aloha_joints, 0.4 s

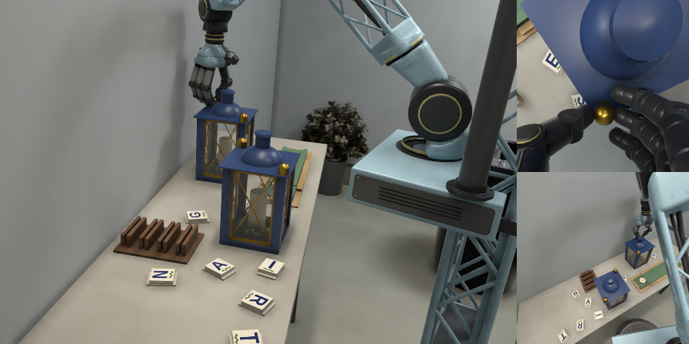R joints -12 41 -34 89 26 58 -105, 780 -136 234, 0 0 -100, 25 97 -1, 21, tips 0 -22 174, 30 18 176, 0 23 178, -30 19 176. Torso joints 580. Camera -131 1209 651, 44 -81 -38, -87 -50 7
[-0.212, 0.718, -0.597, 1.551, 0.445, 1.012, -1.827, 0.14, 0.000, -0.022, 0.174, 0.030, 0.018, 0.176, 0.000, 0.023, 0.178, -0.030, 0.019, 0.176, 0.580]

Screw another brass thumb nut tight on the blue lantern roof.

[-0.234, 0.731, -0.633, 1.549, 0.476, 1.023, -1.658, 0.03, 0.000, -0.007, 0.169, 0.030, 0.011, 0.175, 0.000, 0.008, 0.174, -0.030, 0.013, 0.175, 0.580]
